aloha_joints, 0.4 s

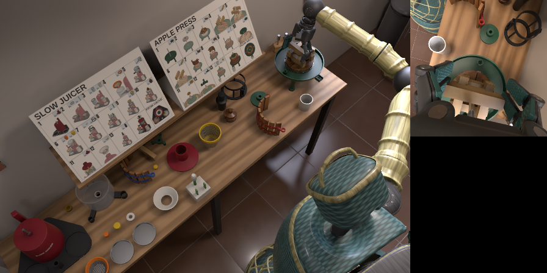R joints 97 60 94 79 -74 -97 -78, 809 -481 969, -3 26 -97, 99 15 1, 103. Torso joints 525. Base. Camera -47 446 2323, 45 -22 -87, -52 -85 -5
[1.688, 1.053, 1.636, 1.374, -1.291, -1.688, -1.363, 0.92, 0.525, 0.000, 0.000, 0.000]

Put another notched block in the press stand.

[1.679, 1.052, 1.628, 1.367, -1.286, -1.677, -1.372, 0.79, 0.525, 0.000, 0.000, 0.000]
